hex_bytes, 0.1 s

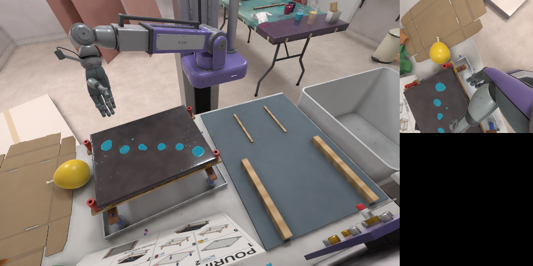R -340 426 494, 58 39 -72, -46 88 10, 93, tips 15 -7 122, 21 101 120, 4 102 123, -12 103 120, -28 99 100. Base. Camera 639, -2 76 64, 100 3 0

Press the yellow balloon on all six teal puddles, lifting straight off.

8578058077FE78B74B0008007D47E48008257E880082D7E48008197F37FD8327D3800800800
